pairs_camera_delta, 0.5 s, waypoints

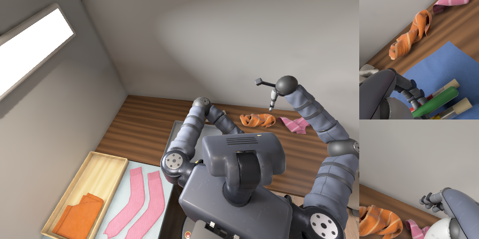R 470 -93 885, 14 61 78, 46 -74 49, 96, tips 15 -12 123, 21 106 124, 4 106 125, -13 107 122, -28 104 102. L 394 184 989, 13 60 79, -27 78 -56, 12, tips 15 -32 124, 23 -59 125, 6 -59 125, -10 -43 56, -22 -42 51. Base. Camera 972, -14 -61 -78

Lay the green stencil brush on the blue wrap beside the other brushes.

R: position x=+0 y=+0 z=+0 | L: position x=+0 y=+0 z=+0 grip=+16 thumb thumb_x=+0 thumb_y=+6 thumb_z=+0 index index_x=+0 index_y=-9 index_z=+0 middle middle_x=+0 middle_y=-9 middle_z=+0 ring ring_x=+0 ring_y=+2 ring_z=+4 little little_x=+1 little_y=+2 little_z=+2 | base forward=+0 left=+0 turn_left=+0.0
